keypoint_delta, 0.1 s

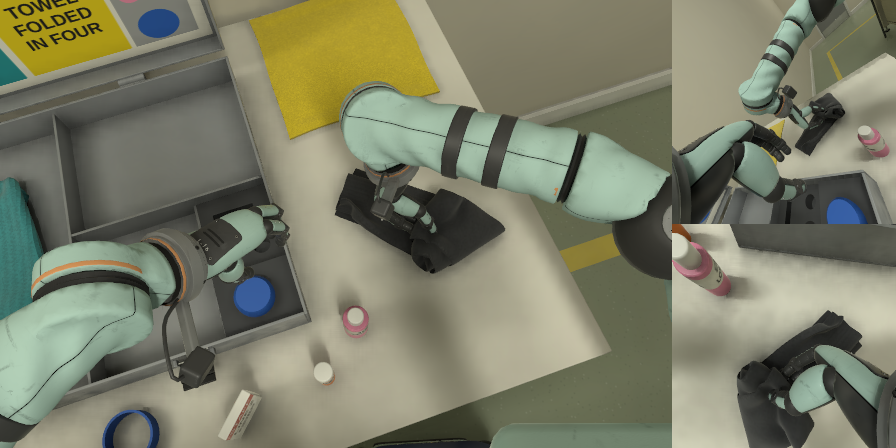R 94 632 244, 73 59 -36, -53 81 26, 4, tips 15 32 104, 18 48 104, 3 48 104. L -102 504 166, 9 99 11, -63 15 -76, 35, tips 12 -15 104, 18 -63 106, 3 -63 105. Base. Camera 666, -4 93 37, 100 5 0

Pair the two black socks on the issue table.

R500501501498501500503494498t499511497i499493498m500497499 L500500500500500500500500500 B500500500
